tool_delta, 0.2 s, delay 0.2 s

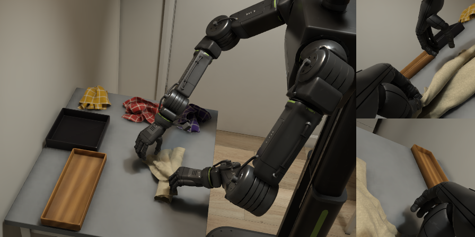R 16 1051 1086, 0 100 -5, -80 -3 -60, 36, tips 12 15 104, 18 64 105, 3 63 105, -11 64 102, -23 66 92. L 107 1059 966, -38 91 15, 89 41 -19, 0, tips 11 -42 100, 15 -49 106, 3 -46 104, -11 -41 102, -23 -43 92. Base. Camera 1111, 7 63 77, 99 -11 0

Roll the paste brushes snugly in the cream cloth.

R495477519500500500499t501501500i500500500m500500500r500500500l500500500 L500500500t505485491i502519492m501507497r500500500l500500500 B500500500
